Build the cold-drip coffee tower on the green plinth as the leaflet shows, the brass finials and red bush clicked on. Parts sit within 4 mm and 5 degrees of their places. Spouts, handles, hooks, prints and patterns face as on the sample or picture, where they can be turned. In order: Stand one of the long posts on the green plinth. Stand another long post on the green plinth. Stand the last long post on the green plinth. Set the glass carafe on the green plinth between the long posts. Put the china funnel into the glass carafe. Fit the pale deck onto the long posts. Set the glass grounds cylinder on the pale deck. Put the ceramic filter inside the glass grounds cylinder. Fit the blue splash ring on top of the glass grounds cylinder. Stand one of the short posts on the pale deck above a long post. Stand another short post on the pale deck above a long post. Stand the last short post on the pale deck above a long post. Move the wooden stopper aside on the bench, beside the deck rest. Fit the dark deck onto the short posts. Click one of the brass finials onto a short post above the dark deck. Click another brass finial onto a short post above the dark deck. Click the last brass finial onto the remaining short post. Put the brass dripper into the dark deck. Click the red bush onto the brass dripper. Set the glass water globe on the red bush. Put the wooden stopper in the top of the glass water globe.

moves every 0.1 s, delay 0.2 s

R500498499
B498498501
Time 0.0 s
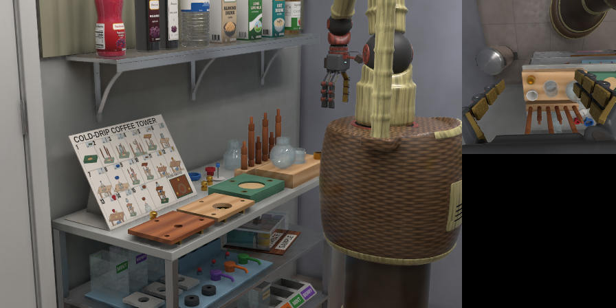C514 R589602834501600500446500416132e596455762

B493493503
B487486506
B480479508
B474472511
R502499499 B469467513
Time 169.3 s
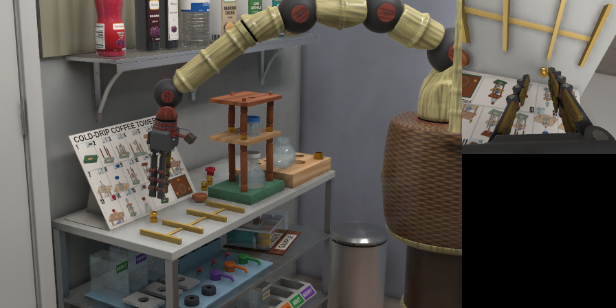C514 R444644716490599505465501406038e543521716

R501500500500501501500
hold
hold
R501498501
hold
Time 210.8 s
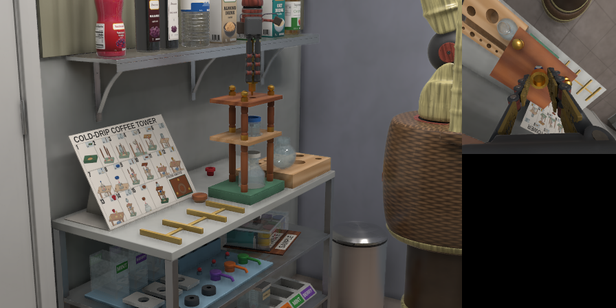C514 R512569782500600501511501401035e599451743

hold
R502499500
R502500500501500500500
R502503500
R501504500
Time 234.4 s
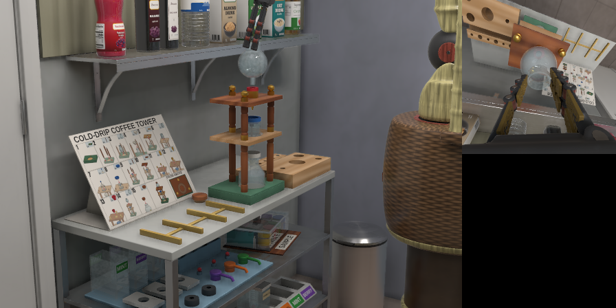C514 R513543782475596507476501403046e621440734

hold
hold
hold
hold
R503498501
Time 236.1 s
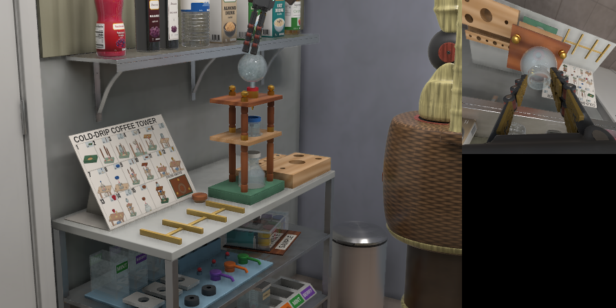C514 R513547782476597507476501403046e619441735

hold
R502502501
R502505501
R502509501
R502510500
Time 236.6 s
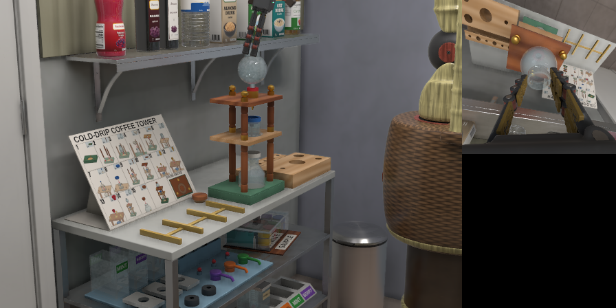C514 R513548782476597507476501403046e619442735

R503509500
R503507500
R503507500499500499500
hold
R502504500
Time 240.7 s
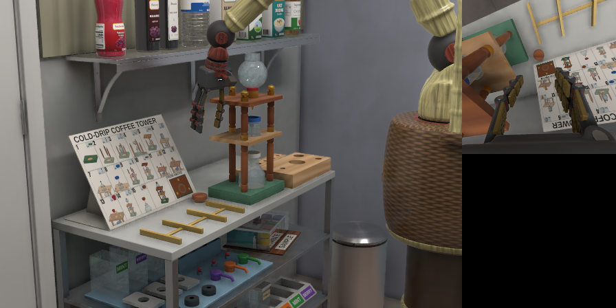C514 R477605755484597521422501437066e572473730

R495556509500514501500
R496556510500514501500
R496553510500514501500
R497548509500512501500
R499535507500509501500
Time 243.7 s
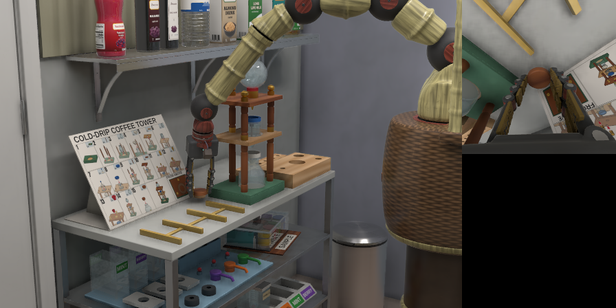C514 R471654763492596526404500471047e551511734

R507442496
R508442495
R509442495499499499500
R510442495
R510442495
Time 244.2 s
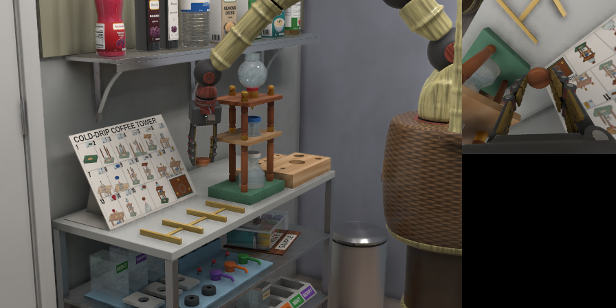C514 R474627761492596526404499471047e560491732

R511442496
R512442497
R513442499
R513442501
R515443504
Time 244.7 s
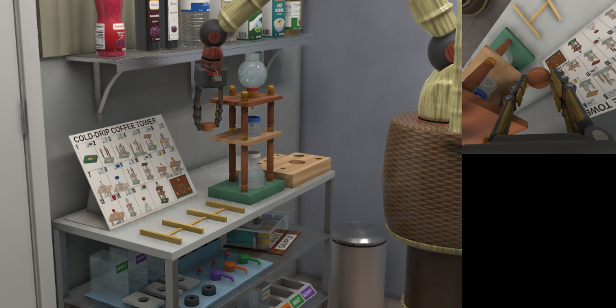C514 R479598759491596525404499470046e573472730

R516444506
R518444508
R520445511
R521446514501500500500
R524450517
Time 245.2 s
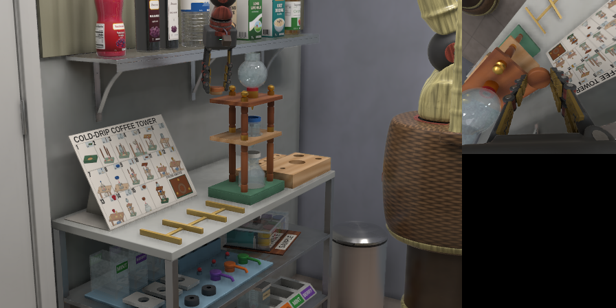C514 R486570760492596525404499470046e587458729

R527452520
R532457524
R535465527500501499500
R538479529
R536491528499501499500
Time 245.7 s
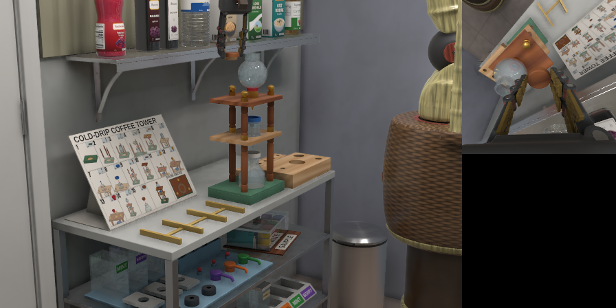C514 R498546769491596526405499470046e604447730

R527501522
R517504514
R508503506
hold
R502498500
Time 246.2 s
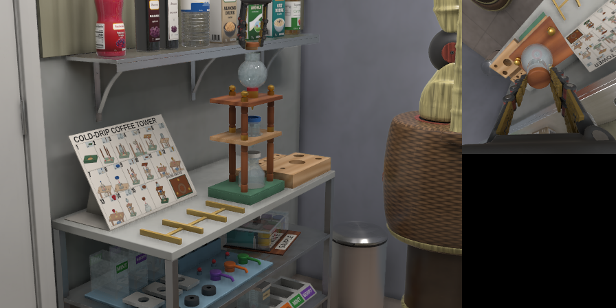C514 R513542781492597525404500471046e614443732

hold
hold
hold
R502498501
hold
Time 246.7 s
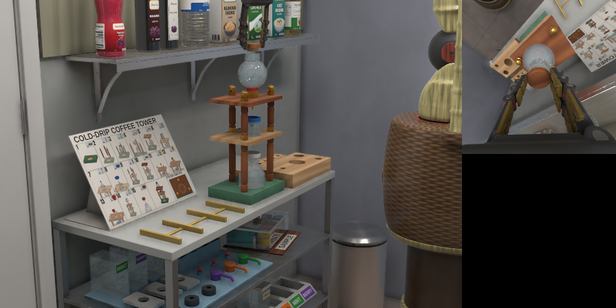C514 R513542781493597525404500471046e614443732

R502498501
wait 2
R501501501
R501503501
R501505500
R502505500
R502507500
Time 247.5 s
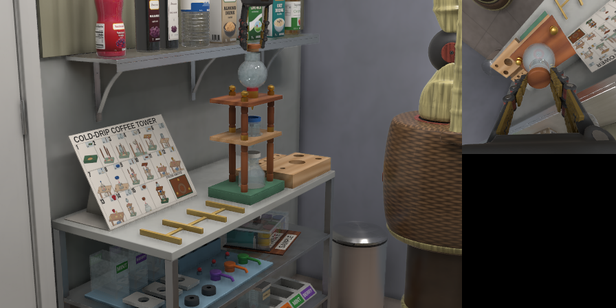C514 R513543782493597525404500472046e614443732

R502507501
R502506501
hold
hold
hold
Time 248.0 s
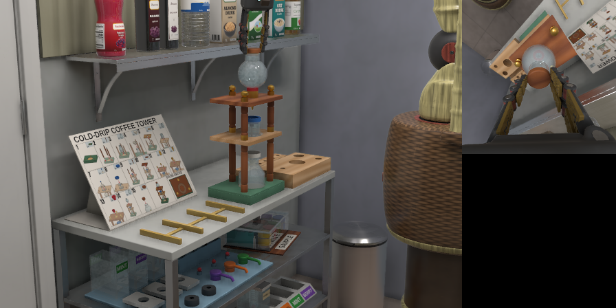C514 R513546781492596525404500471046e613444732

hold
R502503500
R502506500
R502507500
R503508500
hold
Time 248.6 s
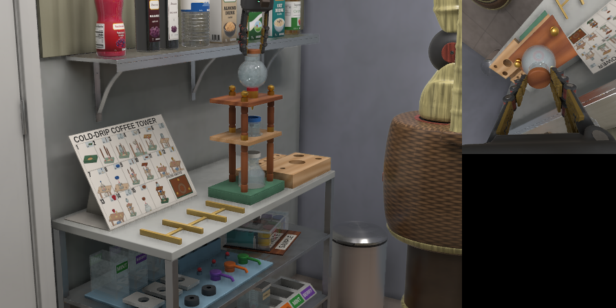C514 R513547781492596526404500471046e613444732

hold
R502505500
R502502500
hold
hold
hold
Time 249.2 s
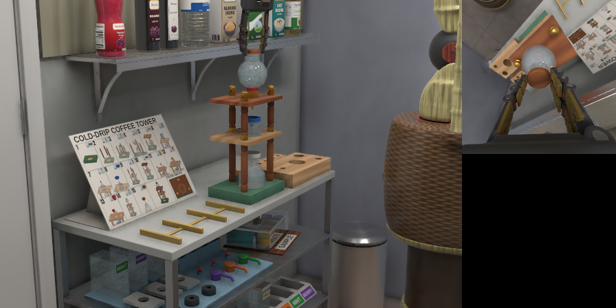C514 R513547781492596526404500471046e613444732

R502500500499500500519
hold
R502499501
hold
hold
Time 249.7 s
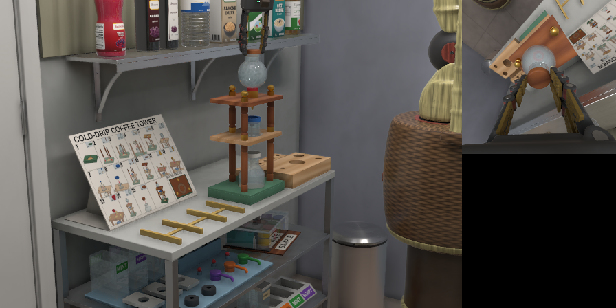C514 R513547781492596526404500471046e613444732

hold
hold
hold
hold
R502492499
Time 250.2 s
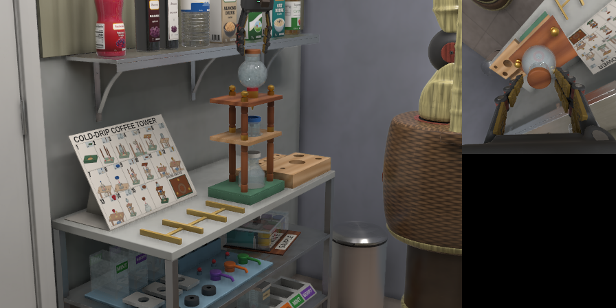C514 R513547781493597525404500471066e613444732

R503486496
R510481491
R520481486500501500540
R531481479500501500540
R541484473499500500540
R546486469499500500540
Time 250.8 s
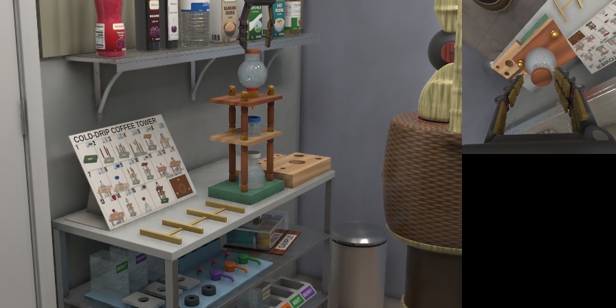C514 R516541778493597525404500472066e618442730

R546487469500500500540
R542488470500500499540
R537490473500500499540
R527493480499500499540
R518495488499500499540
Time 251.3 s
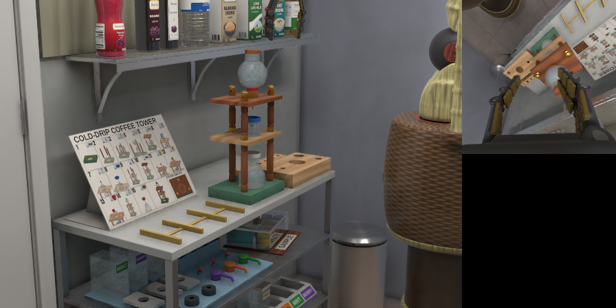C514 R537534763492596526404499472081e642437722

R509497495499500499533
R504499499
hold
hold
hold
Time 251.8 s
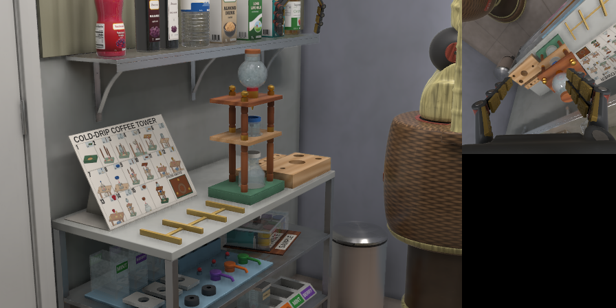C514 R545532757492596525404500472111e650437720

hold
hold
hold
hold
hold
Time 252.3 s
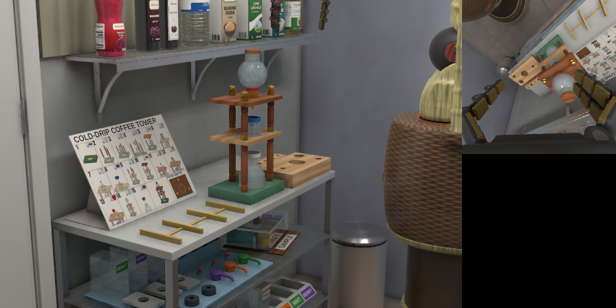C514 R545532757492597525404500472132e650437720

hold
hold
hold
hold
hold
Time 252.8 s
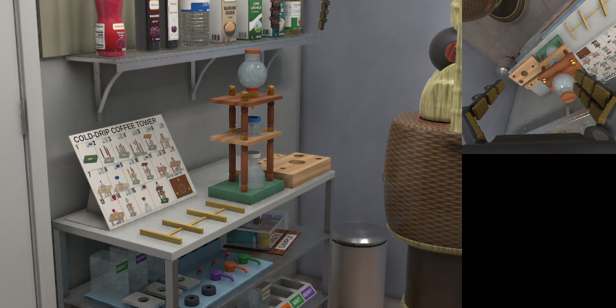C514 R545532757492597525404500472132e650437720

done
